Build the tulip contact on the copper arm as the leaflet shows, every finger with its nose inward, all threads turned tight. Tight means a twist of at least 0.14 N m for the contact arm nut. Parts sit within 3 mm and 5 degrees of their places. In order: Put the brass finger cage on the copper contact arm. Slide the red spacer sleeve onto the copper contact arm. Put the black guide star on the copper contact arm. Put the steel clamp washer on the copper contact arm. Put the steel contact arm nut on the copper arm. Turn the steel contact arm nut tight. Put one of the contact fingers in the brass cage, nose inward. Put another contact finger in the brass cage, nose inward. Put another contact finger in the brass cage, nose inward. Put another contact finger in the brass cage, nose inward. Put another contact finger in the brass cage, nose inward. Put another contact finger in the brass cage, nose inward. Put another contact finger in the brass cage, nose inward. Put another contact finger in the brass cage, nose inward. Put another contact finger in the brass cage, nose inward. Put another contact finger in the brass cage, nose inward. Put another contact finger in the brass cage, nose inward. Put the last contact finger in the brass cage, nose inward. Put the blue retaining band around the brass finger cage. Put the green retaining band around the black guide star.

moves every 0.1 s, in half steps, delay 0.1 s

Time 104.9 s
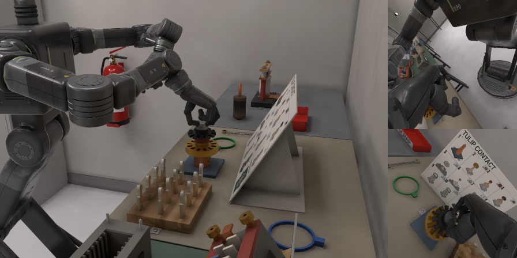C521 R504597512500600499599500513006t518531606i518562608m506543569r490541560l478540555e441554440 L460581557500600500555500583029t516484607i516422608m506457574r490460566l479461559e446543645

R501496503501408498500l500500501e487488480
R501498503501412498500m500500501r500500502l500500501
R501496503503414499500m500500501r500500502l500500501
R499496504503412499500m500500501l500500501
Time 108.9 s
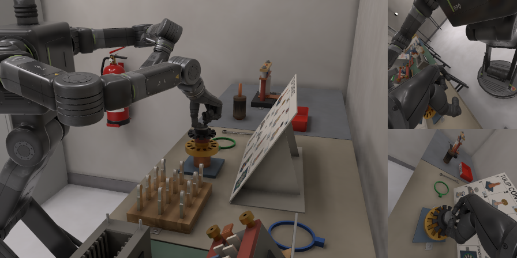C521 R505597512500600500555500583006t518532606i518562608m507543573r491540565l479539559e439552436 L460581557500600500555500583029t516484607i516422608m506457574r490460566l479461559e446543645

R498498503500406500500
R497498505501402498500t500505500i501495500l500500501
R495498504501400498500
R496496502500446500500i500495500
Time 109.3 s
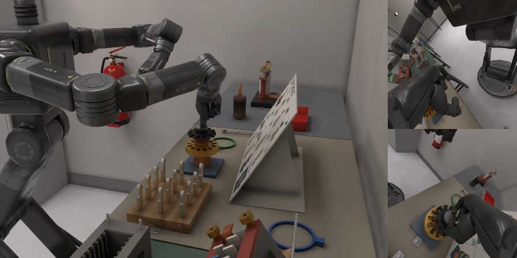C521 R505597513500600500492500600005t518533606i518561608m507544574r491540566l479539559e446555447 L460581557500600500555500583029t516484607i516422608m506457574r490460566l479461559e446543645

R497498501498528499500t500500499i500498499e490496475
R499498497498586499500t500503497i500496497m500500499r500500499l501501498
R497498493500600500500t500507496i501494496m500500497r500500497
R498498496500598500500t501508496l501500497e462482434
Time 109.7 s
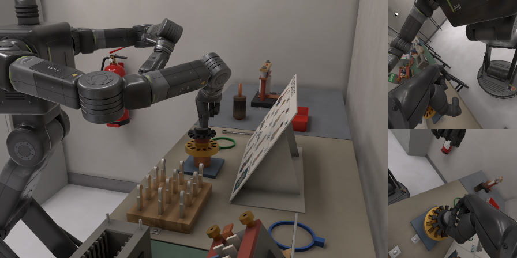C521 R505597513500600499498501600003t518533606i518558608m507544573r491540565l479539559e445554446 L460581557500600500555500583029t516484607i516422608m506457574r490460566l479461559e446543645

R497498498500592500500t501508497i501492496m500500497r499500497l500500497
R497498498501586498500m500500497r499500497
R497498498501584498500m500500497r500500497l500500498e489490483
R496500499498588499500m500500497r500501497l501501498
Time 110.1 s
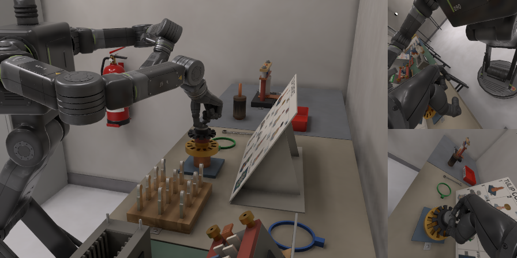C521 R505597512500600500560500580002t517534606i518558608m507544569r490540561l479540555e439550435 L460581557500600500555500583029t516484607i516422608m506457574r490460566l479461559e446543645

R496500499498590499500m500500497l501501498
R497500501498594499500m500500497r500501497l500501498
R497500501498600499500
R497500501498608499500m500501497r500501498l500501498
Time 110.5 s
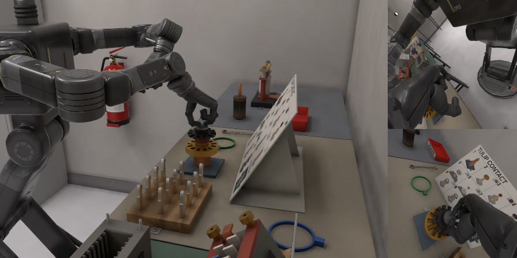C521 R504597512500600500596500526002t517534606i518558608m507544565r490541558l479541553e440549437 L460581557500600500555500583029t516484607i516422608m506457574r490460566l479461559e446543645

R497500501498602499500t501505497i501494497m500500499
R497498501498574499500t500502499i500498499m500500501r500500501l500500501e532498561
R499498502497544501500t500499500i500501500
Ri500502500
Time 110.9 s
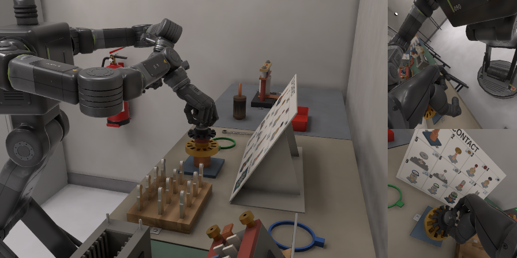C521 R504597512500600500592500460002t517534606i518558608m507544564r490542557l478541551e447551449 L460581557500600500555500583029t516484607i516422608m506457574r490460566l479461559e446543645

R498498499498506499500t501498500i500502500
Rt501498500i500502500
Rt501498500
R500498500499490502500
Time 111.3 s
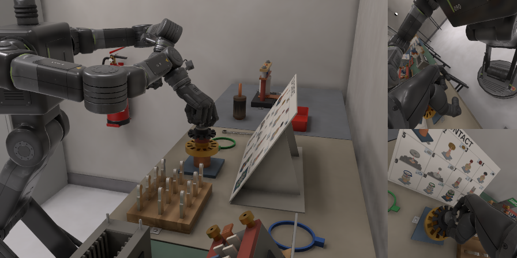C521 R504597512500600500588500452006t517532606i518560608m507544565r490541558l478541553e448550451 L460581557500600500555500583029t516484607i516422608m506457574r490460566l479461559e446543645

R500498500499450502500
R501498498500410500500t500501500i500501500m500499502r500499502l500500501
R499498497501390498500
R498496499503390499500e461492436
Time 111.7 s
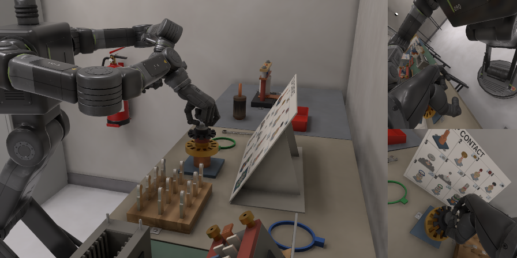C521 R504597512499600499599500484007t518531606i518561608m507544565r490541558l478541553e445550445 L460581557500600500555500583029t516484607i516422608m506457574r490460566l479461559e446543645

R498496499503398499500m500500501l501499501e470482454
R502496501501406498500
R502498501501412498500m500500501r500500501
R501500503501416498500m500500504r500500502l500499502
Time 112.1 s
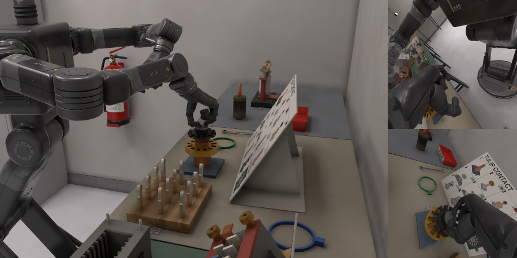C521 R504597512500600499583501555006t518532606i518562608m507543567r490540560l479540554e439548435 L460581557500600500555500583029t516484607i516422608m506457574r490460566l479461559e446543645

R499496502501416498500
R499496502500412500500r500500502
R498498503500408500500l500500501
R497498505500402500500t499505500i500495499m499500503r500500504l500500503
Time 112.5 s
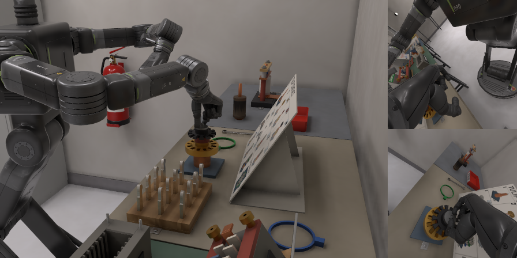C521 R505597512500600499536501593006t518532606i518562608m507543571r490540562l478539556e441551438 L460581557500600500555500583029t516484607i516422608m506457574r490460566l479461559e446543645

R495500504500394500500t500505500
R496498502501430498500i500495500
R497498501500512500500t500499499i500499499
R498498496498578499500t500503498i501497498m500500499r500500498l501500499
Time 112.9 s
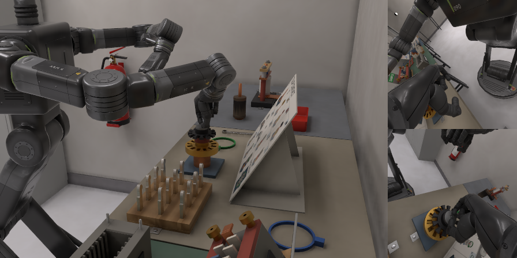C521 R505597513500600501472499596002t518534607i518559608m506543574r490540566l478539559e448554452 L461581557500600500555500583029t516484607i516422608m506457574r490460566l479461559e446543645

R496498495498600499500t500507496i501495496m500500497r500500497l501500497e457490419
R498498496501598498500i501494497
R498498499501590498500t501507497i501493497m500500497r500500497l501500497
R498498499500586500500m500500497r500500497
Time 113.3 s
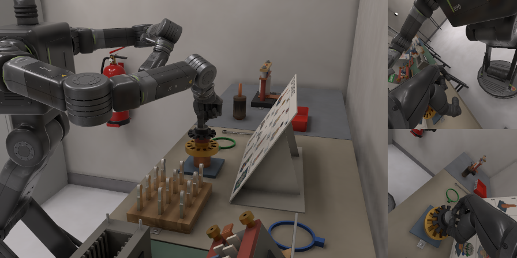C521 R505597512500600499533501594002t517534606i518559607m506543571r491540563l479539557e441552439 L460581557500600500555500583029t516484607i516422608m506457574r490460566l479461559e446543645

R497498498500584500500m500500497l500500498e489488483
R496498499500584500500t501508496m500500497r499500497l500500498
R496498499500588500500
R496498499498596499500m500500497r500501497l500501498
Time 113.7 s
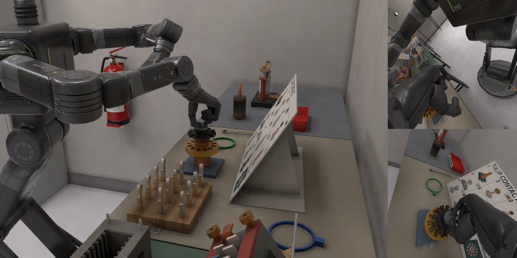C521 R505597512500600500582501557002t517534606i518558608m506543567r490540560l479539554e438549434 L460581557500600500555500583029t516484607i516422608m506457574r490460566l479461559e446543645

R497498501498604499500
R496498502498608499500
R496498502498602499500t501505498i501495498m500501499
R499498502498572499500t500502499i500498499m500500501e529502557
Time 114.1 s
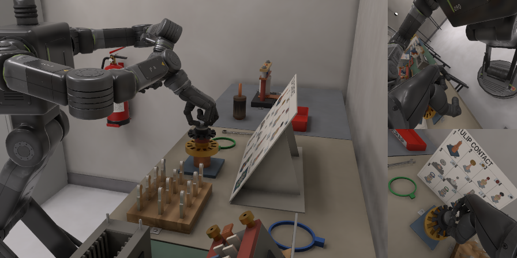C521 R504597512500600500599500487001t517534606i518558608m506543565r490541557l479540552e444550443 L460581557500600500555500583029t516484607i516422608m506457574r490460566l479461559e446543645

R499498502497544501500t500499500i500501500r500500501
R498498499499520502500t501499500i500502500
Rt501498500i500503500
hold
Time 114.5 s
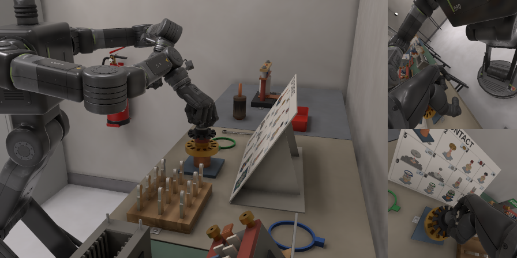C521 R504597512500600500588500452003t516533606i518559608m506543565r491541558l479540552e448551451 L460581557500600500555500583029t516484607i516422608m506457574r490460566l479461559e446543645

hold
R500498500500460500500t501499500
R500498500500420500500e469492437
R499498497500404500500
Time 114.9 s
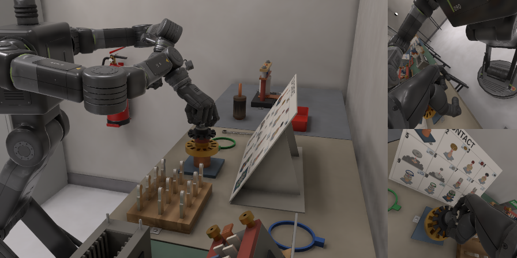C521 R504597512499600500592500461006t517531606i518561608m506543565r491541558l479540552e447551449 L460581557500600500555500583029t516484607i516422608m506457574r490460566l479461559e446543645

R499498497500402500500
R500498500501402498500t500501500
R500498500501404498500e477492466
R499498502501410498500
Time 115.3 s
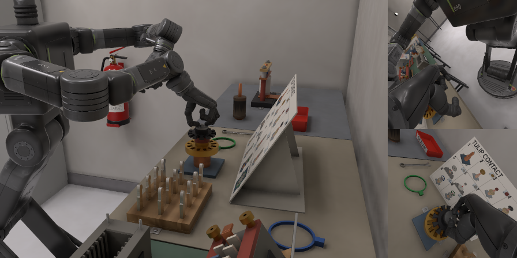C521 R504597512499600499595501530006t518531606i518561608m506543565r491541558l479540552e440550437 L460581557500600500555500583029t516484607i516422608m506457574r490460566l479461559e446543645

R501496503503414499500t499500500
R501496503503418499500t499500500
R499498502501418498500t500501500l500500501
R497498501500414500500e522516536
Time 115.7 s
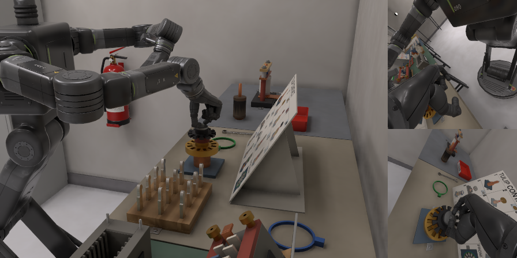C521 R505597512500600500559500581006t517531606i518561608m506543565r491541558l479540552e439550435 L460581557500600500555500583029t516484607i516422608m506457574r490460566l479461559e446543645

R498498503500408500500
R497498505501404498500t500504500i500496500m500500509r499499508l500499507
R495498504501402498500t500505500i500495500
R496496502500428500500t500499500i500495500e533490570
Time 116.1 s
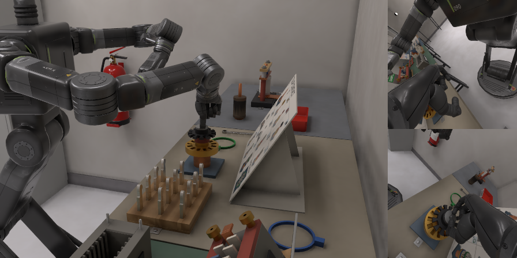C521 R505597513500600500497500600004t517533606i518560608m506543568r490540560l478540555e445554446 L460581557500600500555500583029t516484607i516422608m506457574r490460566l479461559e446543645

R497498501498502499500t500500499i500498499
R499498497498572499500t500504497i501497497m500501498r500501498l501500499
R497498493500600500500t501509496i501495496m500500497r500500497l501500497e458496418
R496498495500600500500m500500497
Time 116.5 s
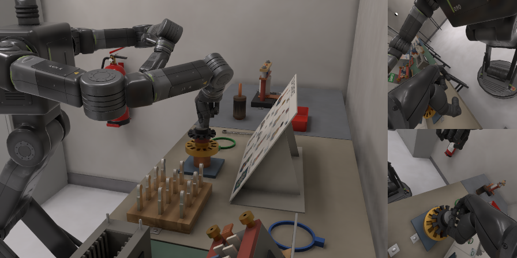C521 R505597513500600499492501600002t517533606i518558608m506543573r490540566l478539559e446553447 L460581557500600500555500583029t516484607i516422608m506457574r490460566l479461559e446543645

R498498496501592498500i501493497m500500497r500500497l501500497
R498498499501584498500t501507497m500500497r500500497
R496498499500582500500m500500497l501500498
R496498499500586500500m500500497r500501497l500500498e494508494
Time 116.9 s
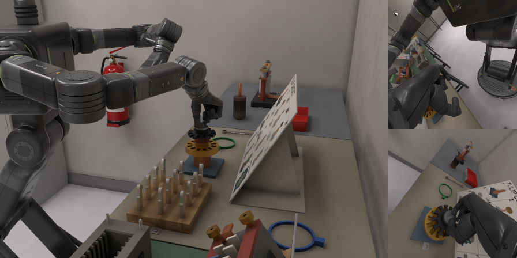C521 R505597512500600500556500583001t517534606i518558608m506544569r490540562l479539556e439549435 L460581557500600500555500583029t516484607i516422608m506457574r490460566l479461559e446543645

R496498499498588499500
R496498499498592499500m500500497r500501497l500500498
R497498501498600499500
R496498502498606499500
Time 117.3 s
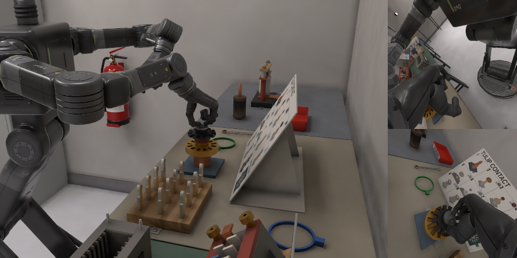C521 R504597512500600500594500533001t517535606i518558608m506544566r490541559l479539553e439550436 L460581557500600500555500583029t516484607i516422608m506457574r490460566l479461559e446543645

R496498502498606499500m500501498r500501499l500501499
R496498502498586499500t501503499i501497499m500501500
R499498502497554501500t501500500i500501500m500500501r500500501l500500501e523498546
R499498502499526502500t501499500r500499501l500499501
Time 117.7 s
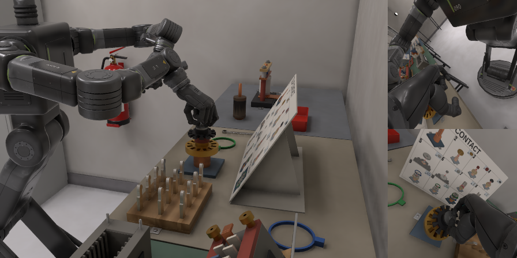C521 R504597512500600500593500463002t517534606i518558608m506544564r490542557l478540552e447552448 L460581557500600500555500583029t516484607i516422608m506457574r490460566l479461559e446543645

Rt500498500i499502500
Rt500497501i499502500
Rt500498500i500502500
hold
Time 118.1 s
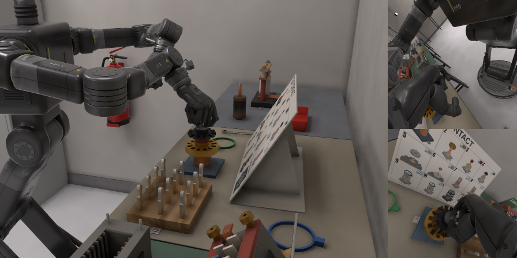C521 R504597512500600500588500453005t517532607i518560608m506544565r490541558l478539553e448552451 L460581557500600500555500583029t516484607i516422608m506457574r490460566l479461559e446543645

R498498499498468499500t500501499
R500498500500424500500
R499498497500398500500i500501500m500500501r500500501l501500501e462492427
R499498497500392500500
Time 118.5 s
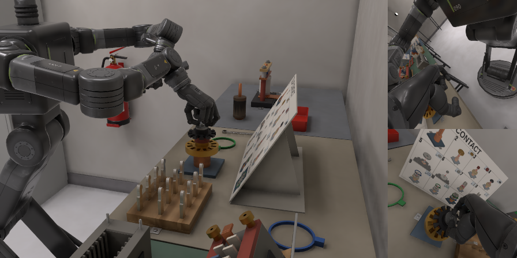C521 R504597512499600499597500477006t517532606i518561608m506544565r490541558l478539553e446552446 L460581557500600500555500583029t516484607i516422608m506457574r490460566l479461559e446543645

R501498498501396498500
R500498500503404499500e477488466
R502498501503410499500
R501498503501414498500m500499501
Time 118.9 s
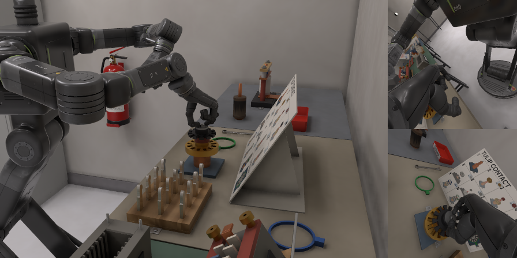C521 R504597512499600499587501549006t517532606i518562608m506544566r490541559l479539554e439550435 L460581557500600500555500583029t516484607i516422608m506457574r490460566l479461559e446543645

R499498502501416498500m500499503r500500502l500500502
R499498502500412500500
R499498502500410500500l500500501
R497498505501406498500t500504501i500496500m500501506r500500505l500500504
